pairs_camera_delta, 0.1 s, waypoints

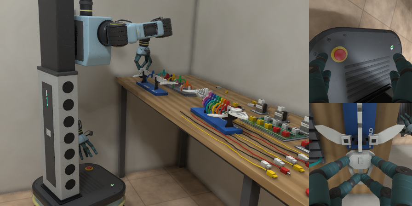R -78 -223 1889, -10 93 36, -91 6 -41, 35, tips 18 -26 131, 19 26 131, -19 6 130, -19 -6 130. L -398 316 1833, 44 90 2, 58 -26 -77, 112, tips 19 66 131, 19 -66 131, -19 -66 131, -19 66 131. Base. Camera 1173, 5 -96 -27

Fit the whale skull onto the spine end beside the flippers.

R: position x=+0 y=+0 z=+0 rotation rx=-0.5 ry=-0.2 rz=+0.5 grip=+1 thumb thumb_x=+0 thumb_y=-2 thumb_z=+0 index index_x=+0 index_y=+2 index_z=+0 middle middle_x=+0 middle_y=+2 middle_z=+0 ring ring_x=+0 ring_y=-2 ring_z=+0 | L: position x=+0 y=+0 z=+0 rotation rx=+0.4 ry=-0.3 rz=+0.4 | base forward=+0 left=+0 turn_left=+0.0
